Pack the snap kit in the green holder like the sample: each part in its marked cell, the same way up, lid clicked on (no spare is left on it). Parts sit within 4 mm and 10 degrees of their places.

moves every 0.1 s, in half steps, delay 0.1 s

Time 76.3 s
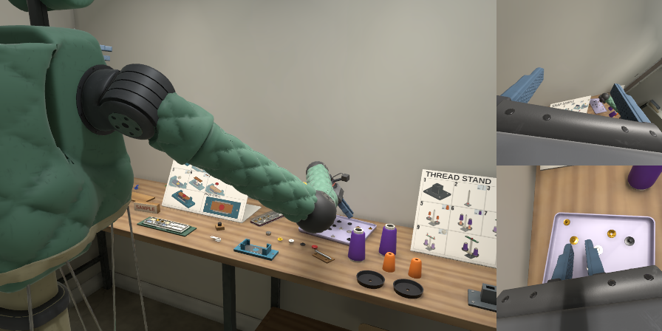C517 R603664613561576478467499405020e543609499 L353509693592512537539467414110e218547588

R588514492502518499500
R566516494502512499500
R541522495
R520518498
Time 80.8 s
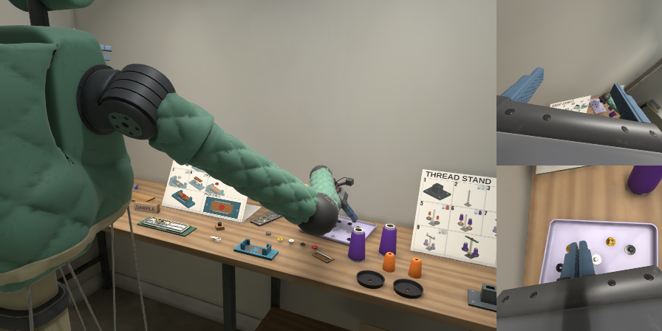C517 R601666609563576481471500404003e544610494 L352509693592512537539468414110e217546588

R391486485499472503500
R391486488501470502500
R391488492501470502500
R390490495500468500500
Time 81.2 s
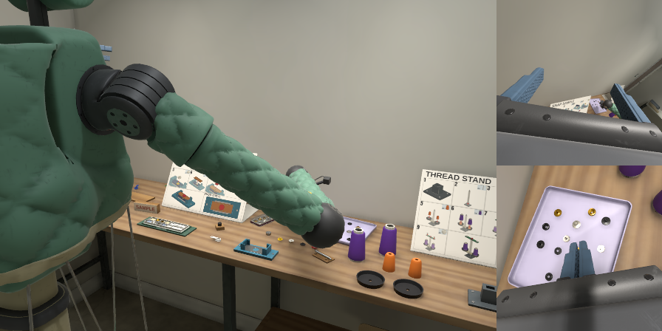C517 R578663606565576495492500400003e546612482 L352509693592512537539467414110e218547588

R390492498498466501500
R391494499499466503500
R387494501501466502500
R390492502501466502500
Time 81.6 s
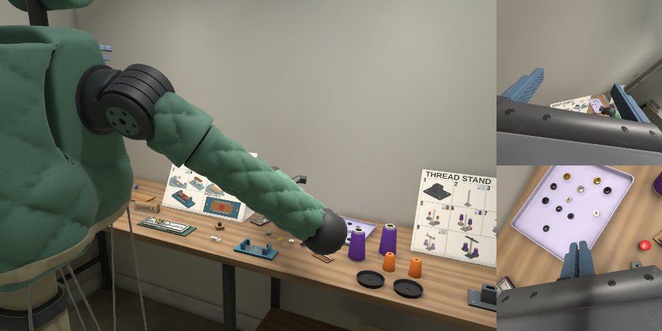C517 R554661606564576510517499401003e546613476 L352509693592512537539467414110e218547589

R386494504498464501500
R391496504500464500500
R389496505501464502500
R389496505501464502500
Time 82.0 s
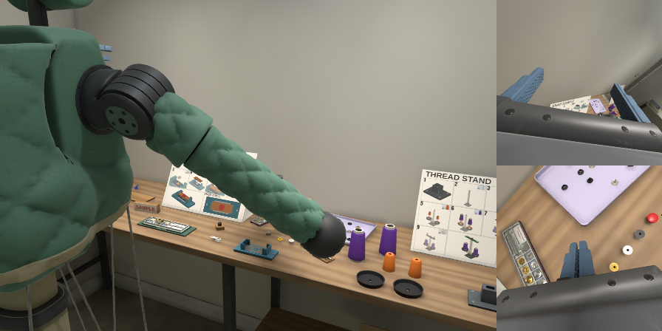C517 R530660607559576526541499409003e545615475 L352509693592512537539467414110e218547589

R390496507499464503500
R388498508499462503500
R388498510500464500500
R389498509500464500500e474522527
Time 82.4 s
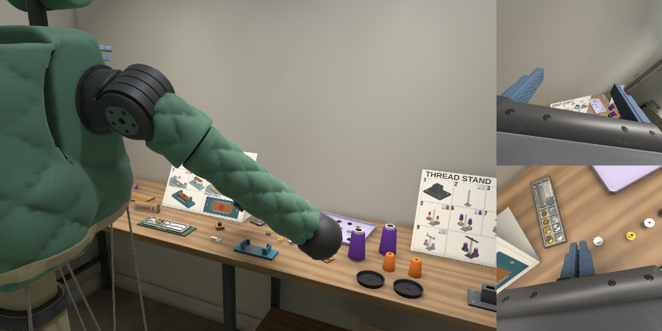C517 R506660609549577541564500423003e543617477 L352509693592512537539467414110e218547589

R389498509501464502500
R388500510501466502500
R389502512500466500500
R388500515498466501500
